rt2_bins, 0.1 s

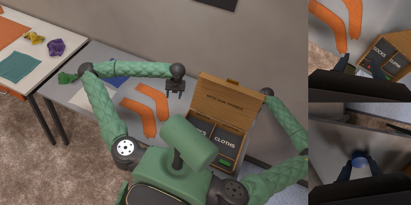R 886 -258 826, -11 29 -95, -94 -35 0, 46. L 579 199 1081, 0 0 -100, 34 -94 0, 60. Base. Camera -404 -72 2258, 58 23 -78, 42 -91 4

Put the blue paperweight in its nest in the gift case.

0 128 127 133 128 128 128 161 128 128 128 128 128 128 115 128 128 128
